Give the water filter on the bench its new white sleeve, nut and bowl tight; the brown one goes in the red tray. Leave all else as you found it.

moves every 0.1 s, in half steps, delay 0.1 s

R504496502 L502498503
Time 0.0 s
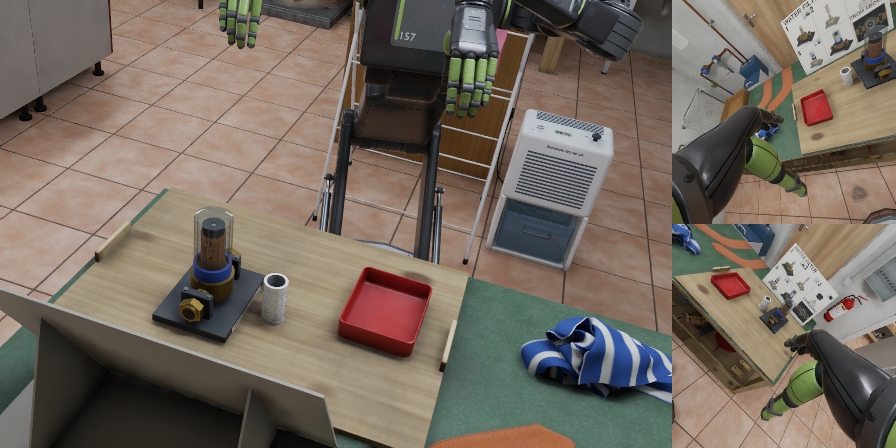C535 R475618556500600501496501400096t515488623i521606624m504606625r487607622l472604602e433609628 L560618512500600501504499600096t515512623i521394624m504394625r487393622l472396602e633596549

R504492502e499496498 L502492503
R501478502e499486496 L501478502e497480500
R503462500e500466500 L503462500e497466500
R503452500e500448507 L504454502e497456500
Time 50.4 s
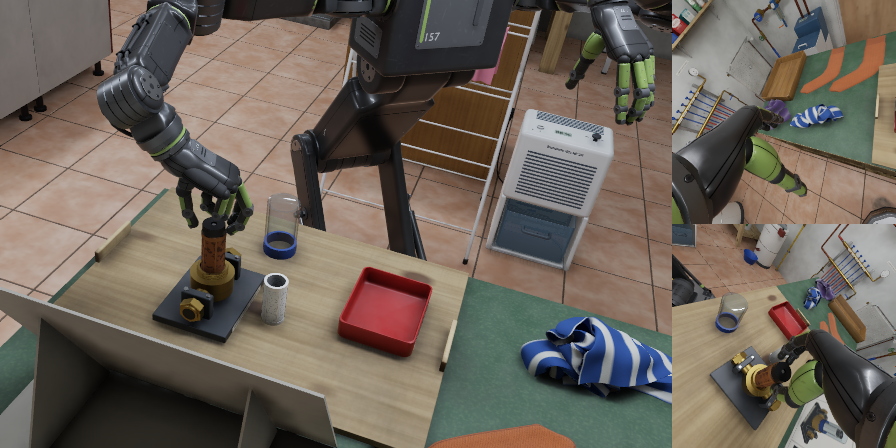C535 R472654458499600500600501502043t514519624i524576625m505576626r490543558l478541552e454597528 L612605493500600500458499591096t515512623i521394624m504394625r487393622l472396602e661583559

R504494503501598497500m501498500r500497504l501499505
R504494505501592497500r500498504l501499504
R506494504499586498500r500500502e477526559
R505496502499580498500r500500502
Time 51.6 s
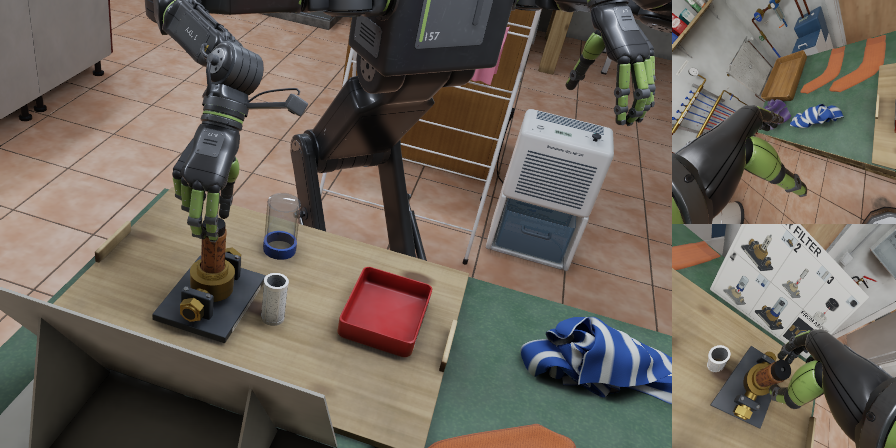C535 R473654457500600500464500407043t515518624i524575625m506575625r490540566l479539559e442603548 L612605493500600501458499591096t515512623i521394624m504394625r487393622l472396602e661583558

R498500501504612500500
R498498501503614501500
R499498503503614501500
R499498503504614500500e568482419
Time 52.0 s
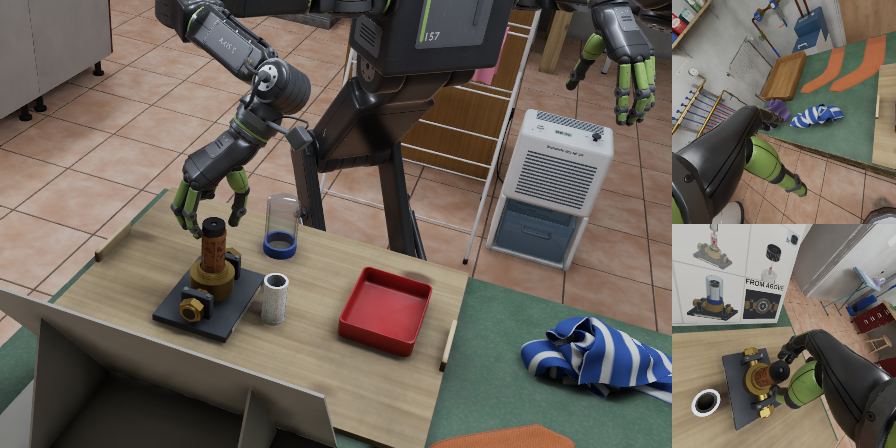C535 R473654457501600499407500463043t515518624i524575625m507575625r490540566l479539559e451598531 L612605492500600501458499591096t515512623i521394624m504394625r487393622l472396602e661583559

R499496503504610500500t500505501i500494500m500494500
R501494502504594500500t500511501i500488500m500488500
R502498504502570499500t500511500i500488500m500489500
R502498504500538500500t500500499i500494500m500495500
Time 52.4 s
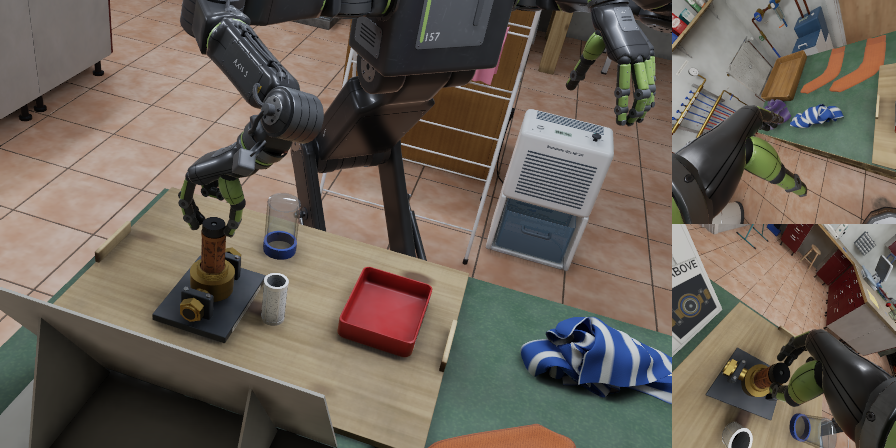C535 R473654457500600500409500541032t515522625i524569626m507569626r490540566l479539559e465595516 L612605492500600501458499591096t515512623i521394624m504394625r487393622l472396602e661583559

R500498504500510500500t502510498i499496499m500496498r500500499e510492493
R502498504500480500500t504527492i498489496m499489495r500500497l500501498
R502496504500452500500t506543482i497482492m499482491l501500497
R502498504500422500500t506545478i496478491m499479490r500500497l501500497
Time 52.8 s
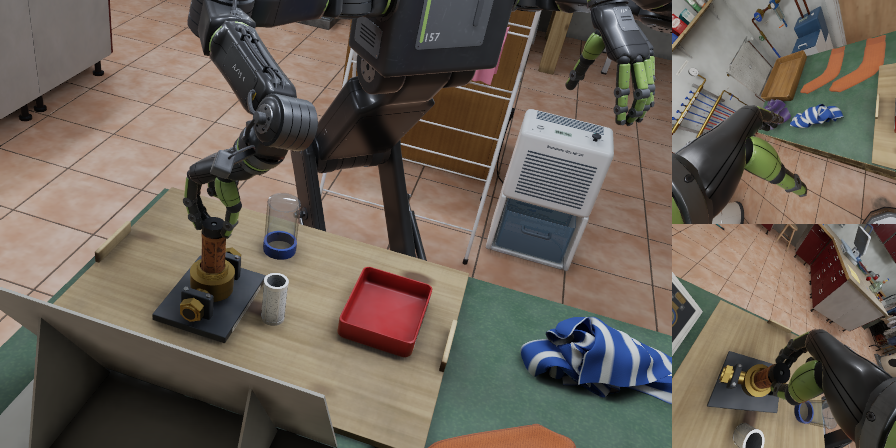C535 R473654457500600499413500550026t515524625i524565626m506565625r490540565l479539559e466595515 L612605493500600501458499591096t515512623i521394624m504394625r487393622l472396602e661583559

R502498504498396501500t504538484i497481493m499483492r500500497l501500498
R502496504497388499500t502533487i497483494m499484493r500500497l500500498
R503496505497386499500t502535485i498481493m499483492r500500497l500500498
R504496505497386499500i497480493r500500497l500500498
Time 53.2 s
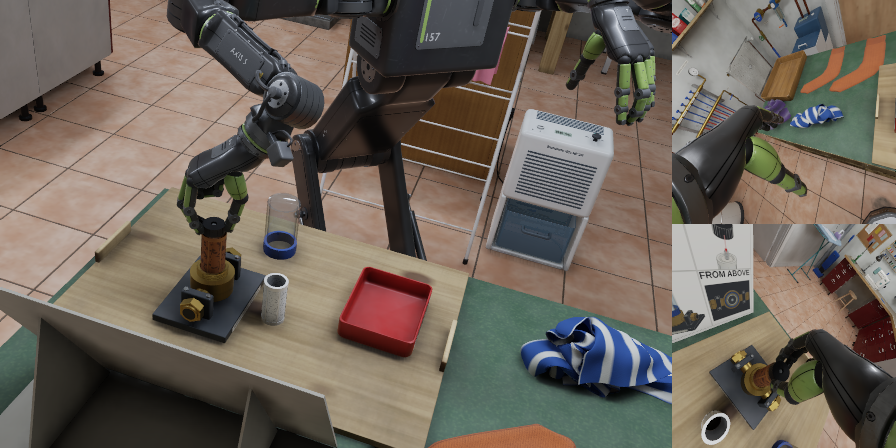C535 R473654457500600500402500481025t517527624i524566625m506565625r491540561l479539555e455596527 L612605493500600501458499591096t515512623i521394624m504394625r487393622l472396602e660583558

R506496504497386499500t501534486l500501498
R507494506496392500500t500532487i496480493m500484493r499501497l500501498
R507494506495396498500t500530488i496481493e470526574
R507492506496406497500t500529489m501484493l500501499e482526555
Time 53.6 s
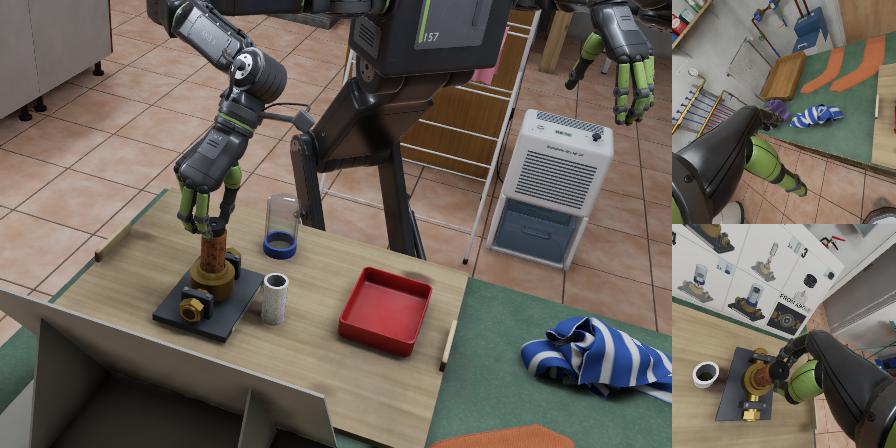C535 R472654457499600500450500414024t517528624i525568626m505566625r490541558l479540552e444601545 L611605492500600501458499591096t515512623i521394624m504394625r487393622l472396602e661584559

R507492506496416497500
R505492506496420497500i497479493m501482492r500501499l500501499
R503490507497422499500
R503490505497424499500t503530488m499481491r500502499
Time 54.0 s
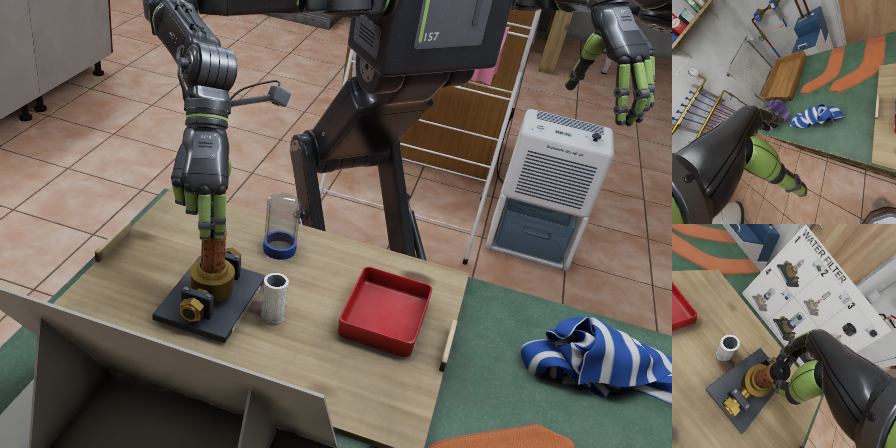C535 R472655457499600500514500401025t514528624i524568626m506568626r490541557l478541551e441605553 L612605492500600501458499591096t515512623i521394624m504394625r487393622l472396602e661583559

R503490505499424498500
R503490505499418498500
R503492505499416498500
R503492505500410500500t506530488i497479493m501481491
